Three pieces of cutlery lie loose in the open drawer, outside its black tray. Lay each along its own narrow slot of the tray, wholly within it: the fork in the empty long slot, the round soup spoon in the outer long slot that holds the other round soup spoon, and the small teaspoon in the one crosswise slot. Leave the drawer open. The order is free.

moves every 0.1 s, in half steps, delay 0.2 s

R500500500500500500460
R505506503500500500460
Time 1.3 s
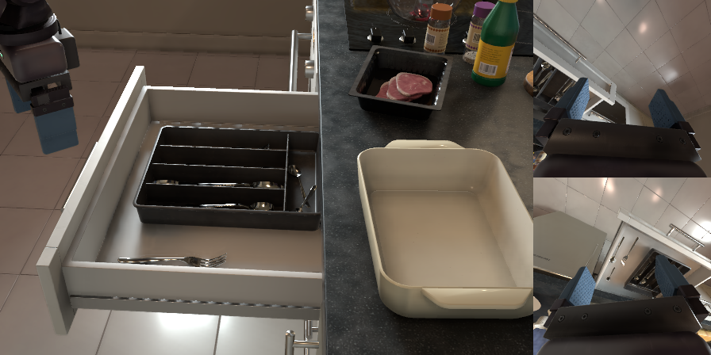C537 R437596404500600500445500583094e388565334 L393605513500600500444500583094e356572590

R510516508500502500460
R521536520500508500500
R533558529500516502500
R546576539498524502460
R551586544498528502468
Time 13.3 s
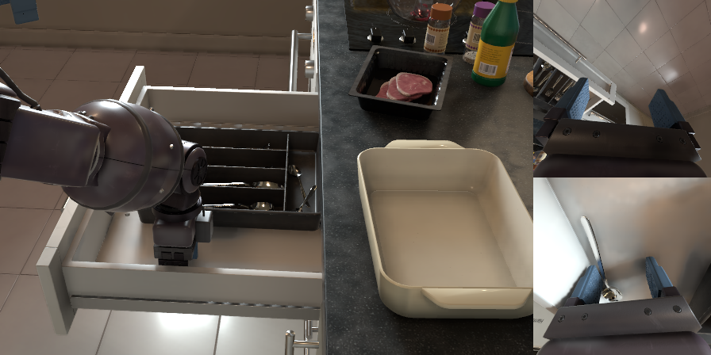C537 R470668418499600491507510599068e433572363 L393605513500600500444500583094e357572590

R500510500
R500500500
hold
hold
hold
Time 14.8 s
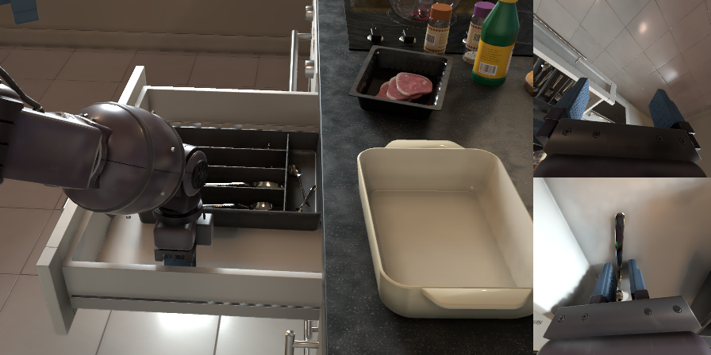C537 R470669418499600491507509599022e434572363 L393605513500600500444500583094e357572590

R500500500500500500478
R500502500
R500504500
hold
hold
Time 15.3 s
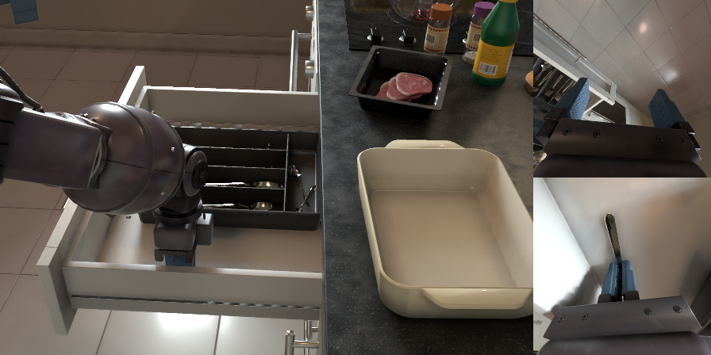C537 R470670418499600491507509599005e434572363 L393605513500600500444500583094e357572590

hold
R500494500
R498478502
R501452514
R503436532
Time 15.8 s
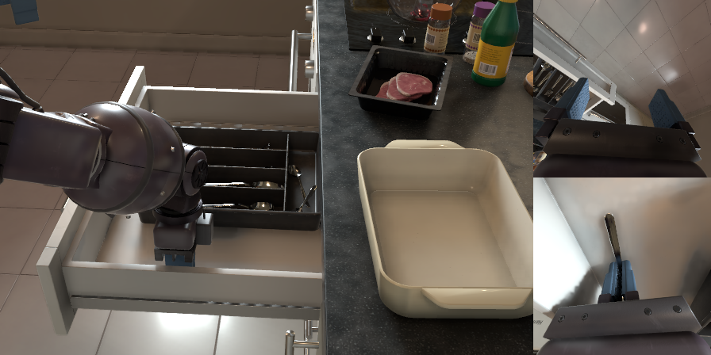C537 R470669418499600491507510599005e434572363 L393605513500600500444500583094e357573590

R507440560502500500500
R513458585502498500500
R514480599
R513494604502500500500
R511506596e544520568
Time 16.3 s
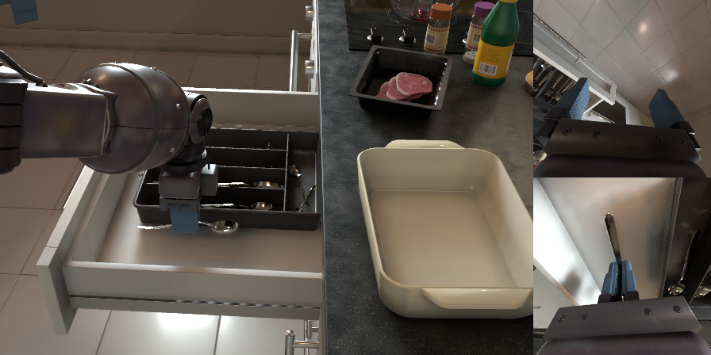C537 R472655433499600492506508599005e435571366 L393605513500600500444500583094e357572590

R510512584
R506516556502498498500
R502520528
R502512508
R501504504
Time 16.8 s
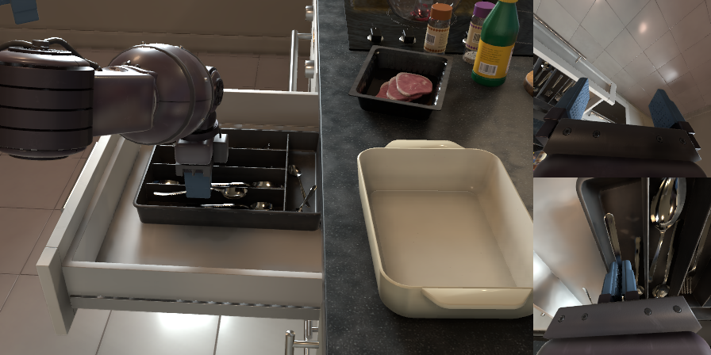C537 R474657453500600492506508600005e446577382 L393605513500600500444500583094e357572590

hold
hold
hold
hold
R500502500
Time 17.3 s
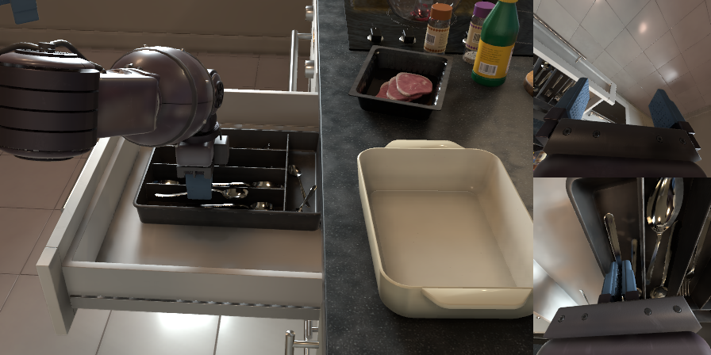C537 R474659454500600493505507600005e447578383 L393605513500600500444500583094e356572590

R500506500
R500510500
R500510502
R500510500
R500510500
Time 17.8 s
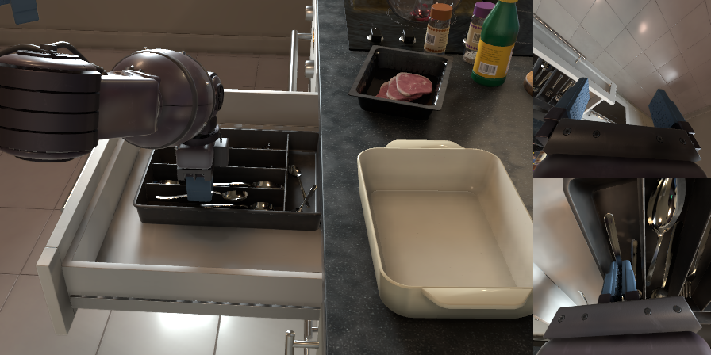C537 R474660454500600493505507600005e447578383 L393605513500600500444500583094e357572590

R500512498
R500512498
R500510498
R500510500
R500510500
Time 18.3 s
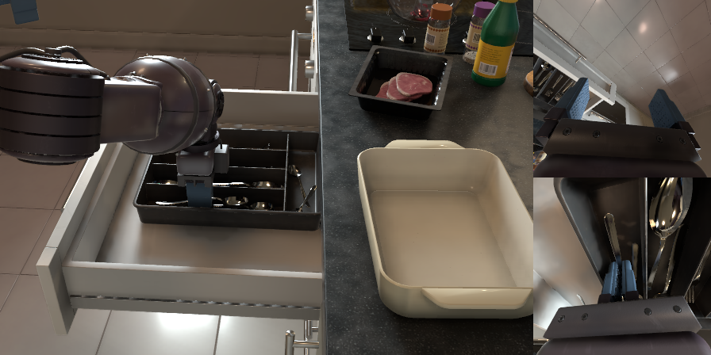C537 R474663454500600493505507600005e447579384 L393605513500600500444500583094e357572590

R500510500
R500510500
R500512498
R500512498
R500512498
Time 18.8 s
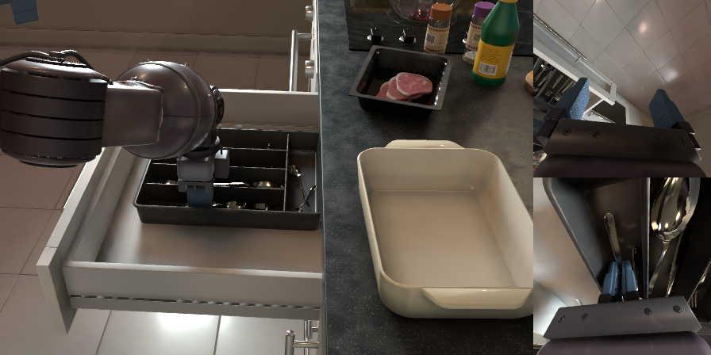C537 R474666454500600493505507600005e448581385 L393605513500600500444500583094e357572590

R500512500
R500510500
R500510500
R500500500500500500500
hold
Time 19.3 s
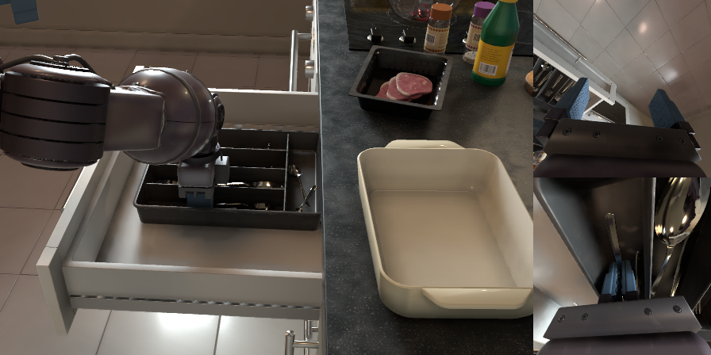C537 R474668454500600493505507600005e448582385 L393605513500600500444500583094e356572590

hold
hold
hold
hold
R502500500500500500510
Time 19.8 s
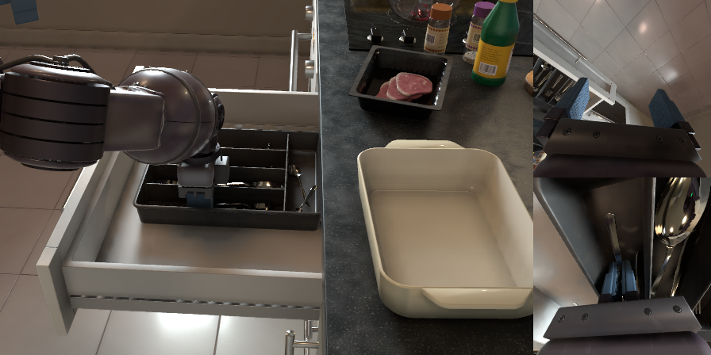C537 R474668454500600493505507600005e448582385 L393605513500600500444500583094e357572590

R502500500500500500509
hold
hold
R500498500
R500488500
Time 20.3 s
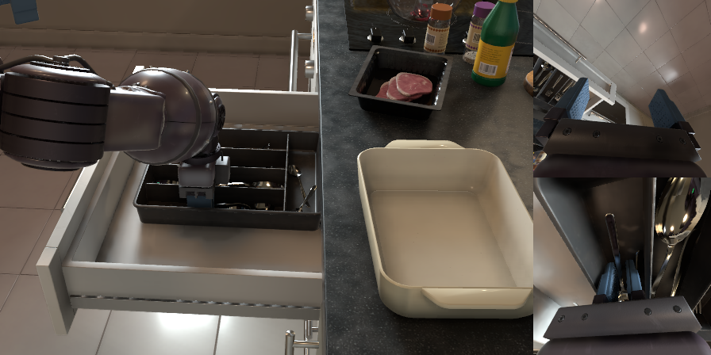C537 R474668454500600493505507600015e448582385 L393605513500600500444500583094e357572590

R500472502
R507448496
R518432488500500498518
R540444460499502496500
R563470435499502494500
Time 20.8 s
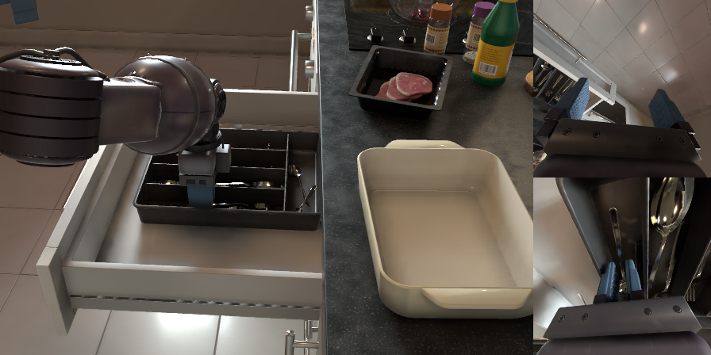C537 R476661453500600493505507600014e447580383 L393605513500600500444500583094e357572590

R578490417498502492500
R579498415500502492500
R577502415500502492500e487490478
R577506415500502492500
R571520425498502492500
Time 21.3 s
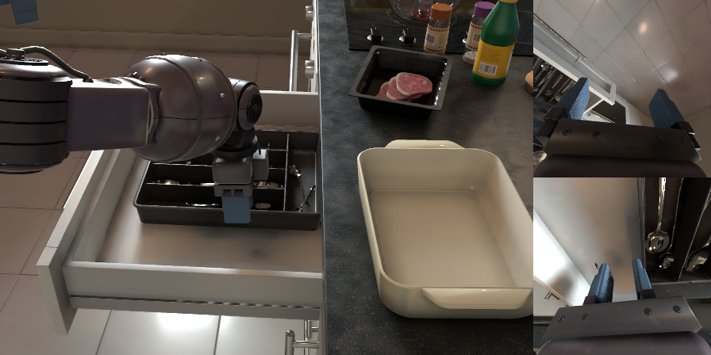C537 R493655435506600493508507599032e442575375 L393605513500600500444500583094e356572590

R559536436
R536540461
R518534482
R505520495
hold
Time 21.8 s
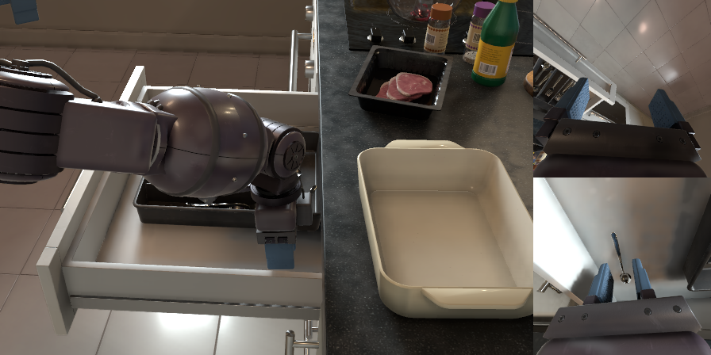C537 R507661419509599492509507599032e442577374 L393605513500600500444500583094e357572590

hold
hold
hold
hold
R502506500500500500488
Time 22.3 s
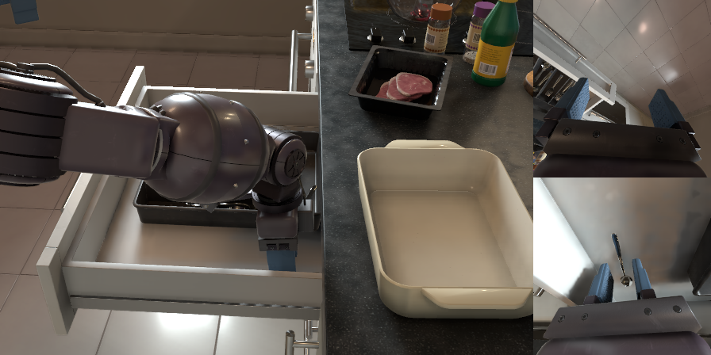C537 R508663418510599492509507599032e442579374 L393605513500600500444500583094e357572590

R505512497
R507522494
R507526494
R503524497
R502516500
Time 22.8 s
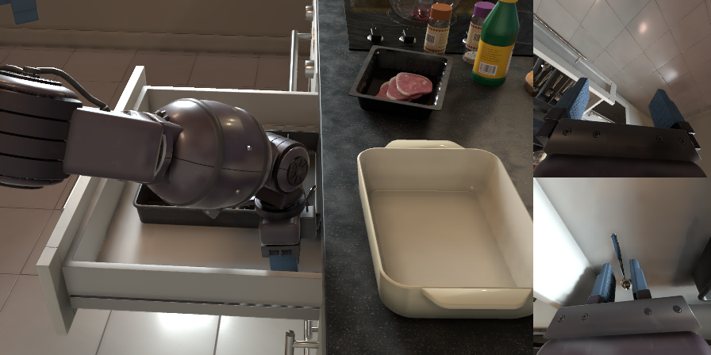C537 R509667418510599492509507599020e443580375 L393605513500600500444500583094e357572590

hold
R500502498
R500500498500500500480
hold
R500500500
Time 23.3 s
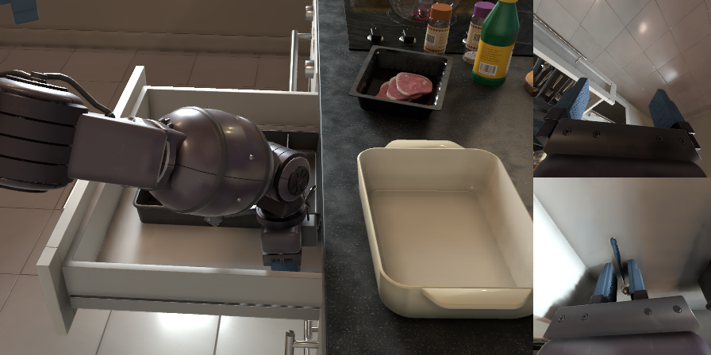C537 R509669417510599492509507599020e444582376 L393605513500600500444500583094e357572590

hold
hold
hold
hold
hold
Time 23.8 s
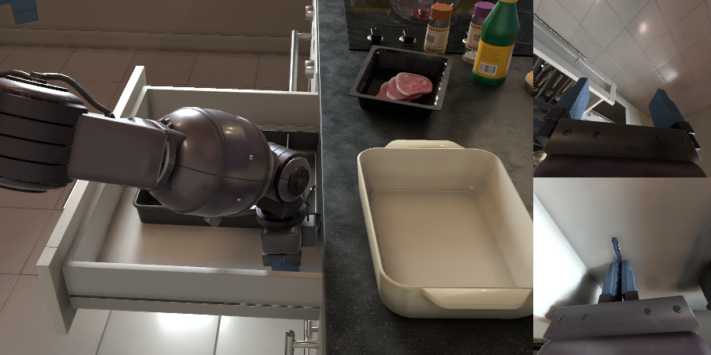C537 R509669417510599492509507599005e444582376 L393605513500600500444500583094e357572590

R496488501502502498500
R493476504502506498500
R488458509505516495500
R484450518508526492500
R486452528510534490500
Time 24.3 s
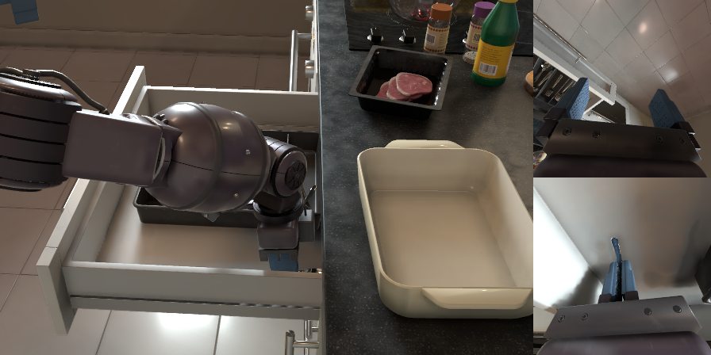C537 R508666418511599493512506599005e443580375 L393605513500600500444500583094e357572590

R490462539510536490500
R495472552510534490500
R498482556510534488500e510494518
R501490559510534488500
R503494561510534490500
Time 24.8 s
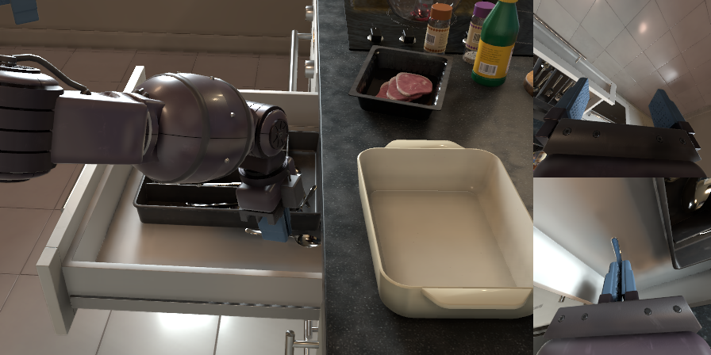C537 R505656427519598497542495591005e441576372 L393605513500600500444500583094e357573590

R503500559510536490500
R505500560510536490500
R505498560510534488500
R505498560510534488500
R503500559510534488500
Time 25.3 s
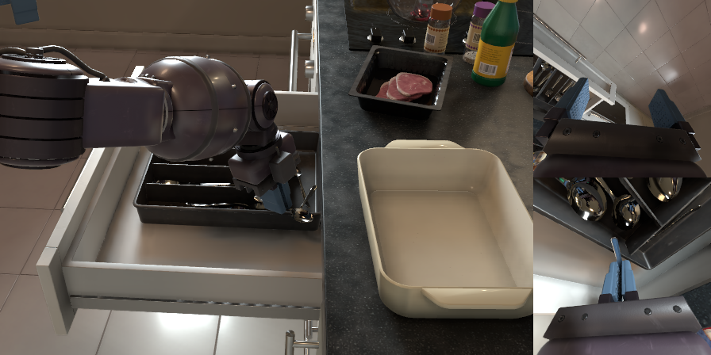C537 R506655441527596498565484574005e445577379 L393605513500600500444500583094e357572590

R505500558510536490500
R505500558510536490500
R505500558510534488500
R505502558510534488500
R507502558510534488500e516510552
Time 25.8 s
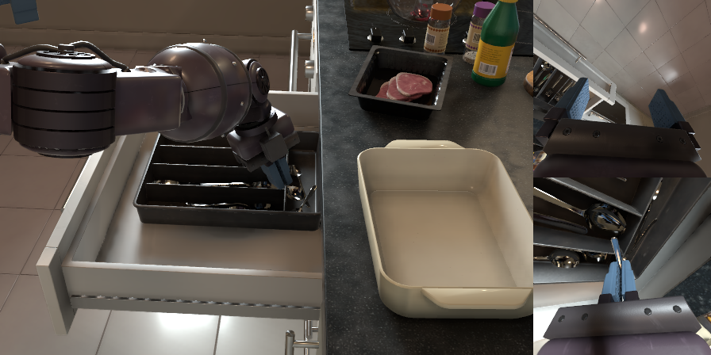C537 R508654459536593495584470545005e449581389 L393605513500600500444500583094e357572590

R509502557510536488500
R513502557510536490500
R520508553510534490500
R529514547510530490500
R530516532507520492500
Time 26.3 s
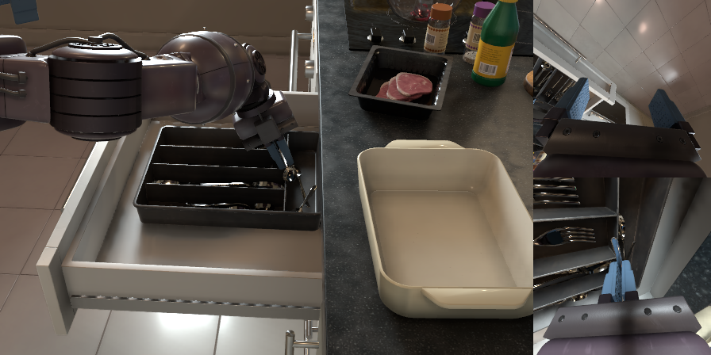C537 R510655474543590491590458514005e453585403 L393605513500600500444500583094e357572590

R526512515503510495500
R515506505
R504502501
hold
hold
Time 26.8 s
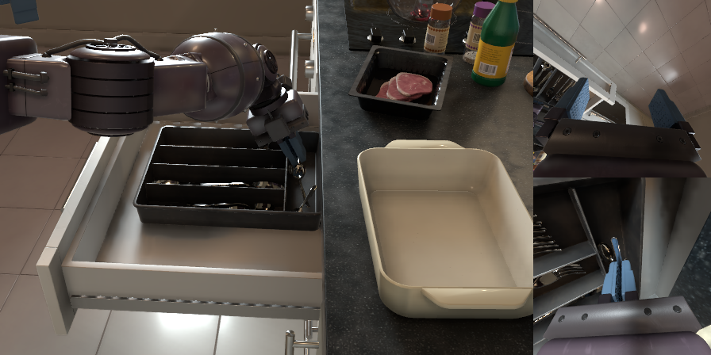C537 R516658480547588488588453500005e455590413 L393605513500600500444500583094e357572590

hold
hold
R502502500
R504504499
R504506499
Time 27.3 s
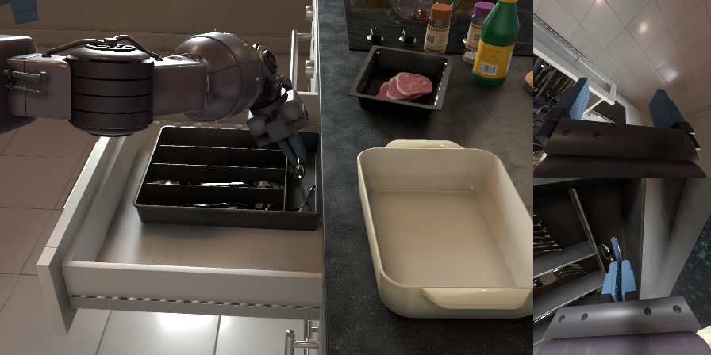C537 R516658480547588488588453500005e455590413 L393605513500600500444500583094e357572590

R504506501
R504508501
R504508501
R504508499
R504508501
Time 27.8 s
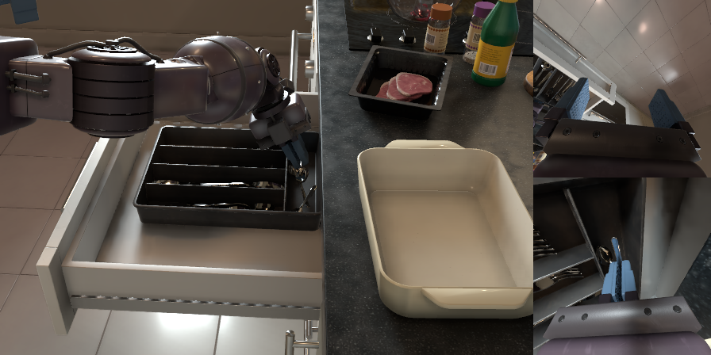C537 R517660480546588488588453500005e455591414 L393605513500600500444500583094e357572590

R504508501
R504510501
R506510499
R506510499
R506508499
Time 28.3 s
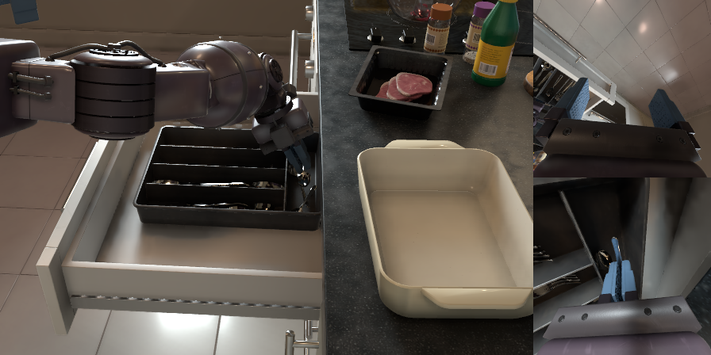C537 R519662480546588488588453500005e455592415 L393605513500600500444500583094e357572590

R504508499
R504510499
R504510499
R504510501
R504510501
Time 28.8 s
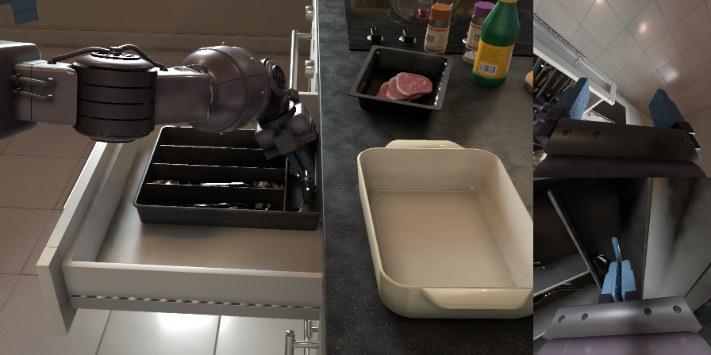C537 R520665479546588488588453500005e455594416 L393605513500600500444500583094e357572590

R504510501
R506508499
R506506499
hold
R500502500
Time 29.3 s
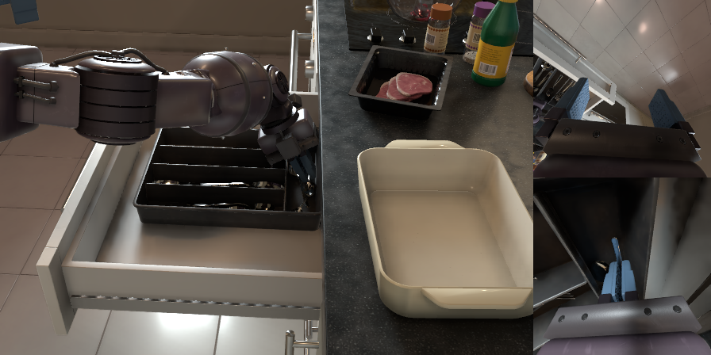C537 R521667479546588488588453500005e455596418 L393605513500600500444500583094e357572590

hold
hold
hold
hold
R500500500500502500510
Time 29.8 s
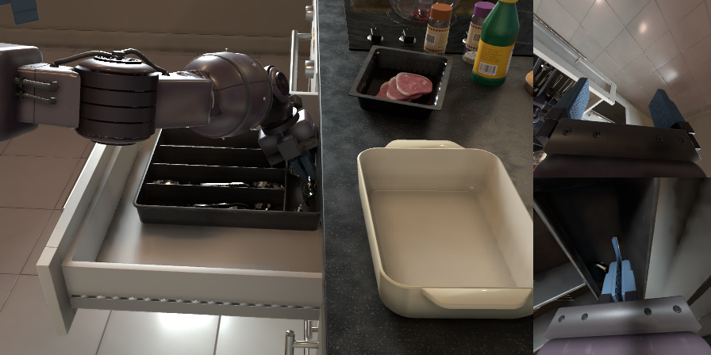C537 R521667479547588488588453501005e455596418 L393605513500600500444500583094e357572590

R500500500500502500507
hold
hold
hold
R496494501
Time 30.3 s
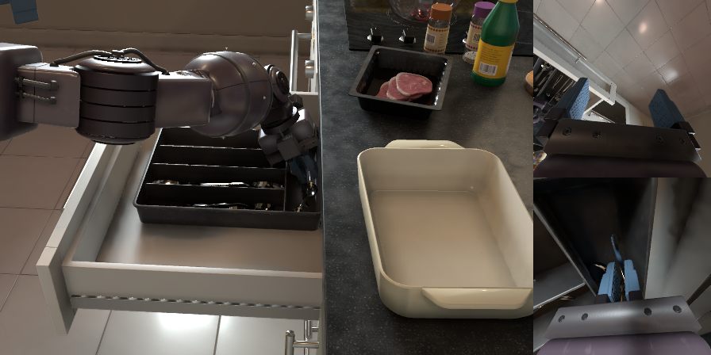C537 R521667479546588488588453500011e455596418 L393605513500600500444500583094e357572590

R490484500
R478460501
R466432502500500500540
R448418503500500500540
R433418505500500502540e496444464
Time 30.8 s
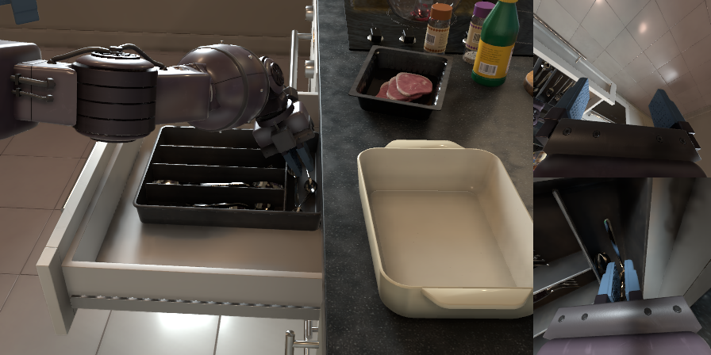C537 R519663479546588488588453500012e455593416 L393605513500600500444500583094e357573590

R429424503500500502540
R431426503500500500540
R443444502500500500540
R462464502498500502528
R478482503
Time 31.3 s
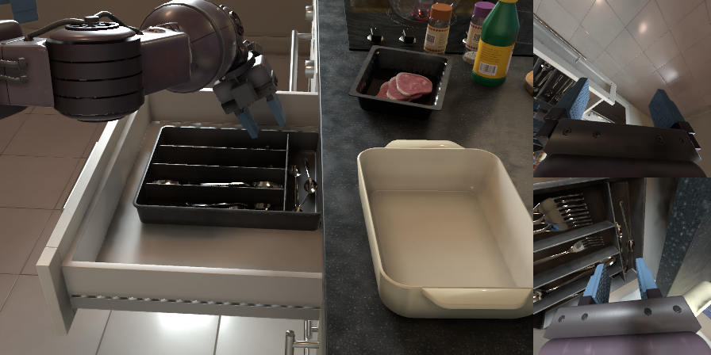C537 R503642480547588488588453500042e454580406 L393605513500600500444500583094e357572590

hold
hold
hold
hold
hold
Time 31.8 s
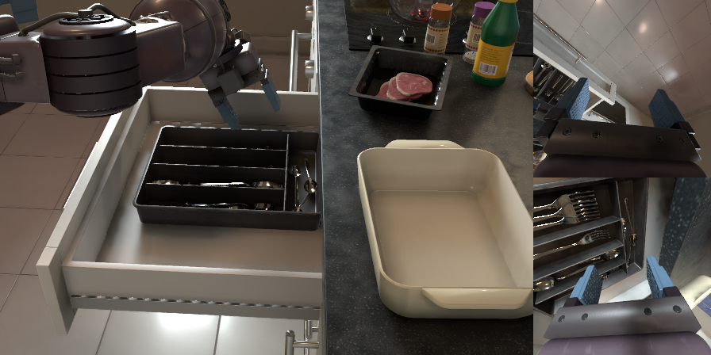C537 R497637481546588488589454500070e453578405 L393605513500600500444500583094e357572590

hold
hold
hold
hold
hold
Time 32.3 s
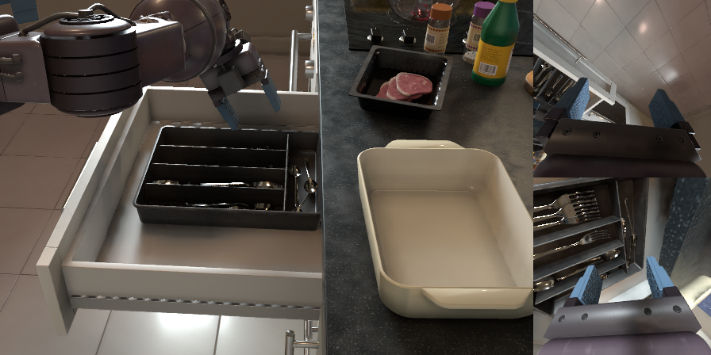C537 R497637481546588488589454500070e453578405 L393605513500600500444500583094e357572590

hold
hold
hold
hold
hold
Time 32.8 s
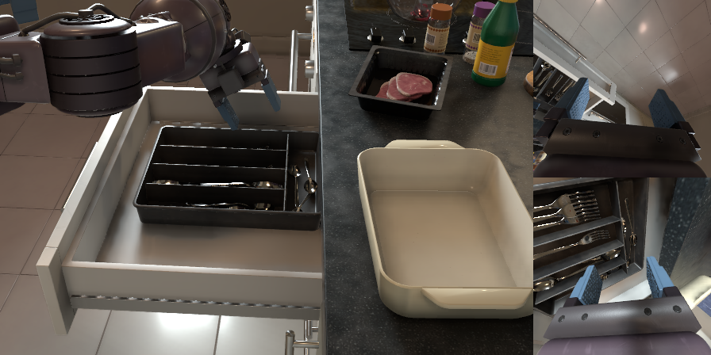C537 R497637481546588488589454500070e453578405 L393605513500600500444500583094e357572590

hold
hold
hold
hold
hold
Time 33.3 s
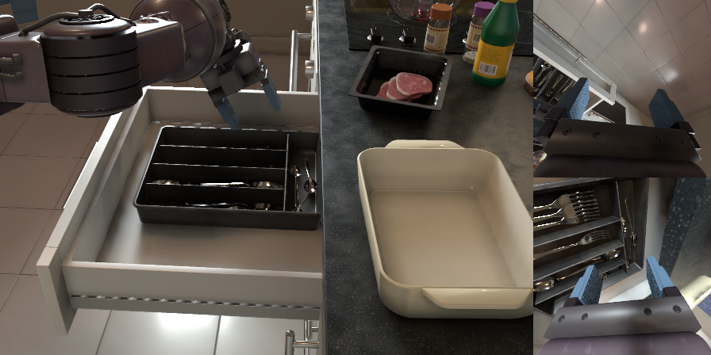C537 R497637481546588488589454500070e453578405 L393605513500600500444500583094e357572590

done
